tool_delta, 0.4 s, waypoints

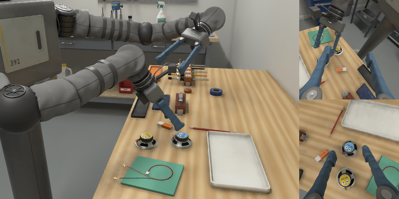R 82 416 816, 55 82 17, 31 -1 -95, 75. L 77 269 953, -66 57 -49, -63 -7 77, 100. Camera 516, 0 39 92, 100 -1 0

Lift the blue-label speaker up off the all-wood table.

R498498515500498502500 L493498499496499502500
